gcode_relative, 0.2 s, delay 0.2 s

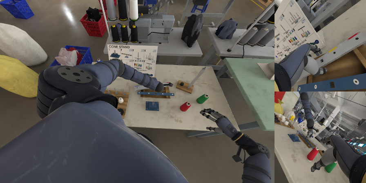R 495 -153 166, 11 59 -80, 20 78 60, 96, tips 15 -12 123, 21 106 124, 4 106 125, -13 107 122, -28 104 102. L 548 285 37, 8 11 -99, -62 -77 -13, 58, tips 15 -11 124, 24 -83 125, 6 -83 125, -10 -40 67, -21 -39 59. Base. Head 44 60. Camera 98 46 778, 36 35 -87, 70 -72 0

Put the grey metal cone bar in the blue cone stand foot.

T2 G91 G1 X0.5 Y0.2 Z-0.1 A0.0 B0.0 C0.0 S58.0
